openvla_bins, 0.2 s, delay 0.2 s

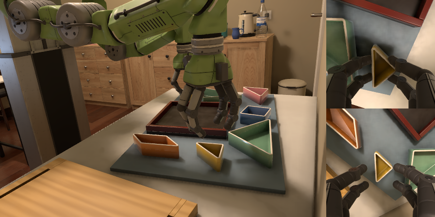R 97 33 543, 9 94 34, 90 -22 38, 47, tips 18 -32 147, 18 31 147, -18 31 147, -18 -31 147. L 93 -63 984, 9 94 33, -99 6 11, 25, tips 19 20 145, 18 -21 145, -18 -21 145, -18 20 145. Base. Camera 318, -9 -94 -33

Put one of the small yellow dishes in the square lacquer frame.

128 128 128 128 128 128 96 128 128 128 128 128 128 128 128 128 128 128 128 127 112 122 128 128 128 20 128 128 128 128 128 128 128 128 128 128 128 128 128 128 128
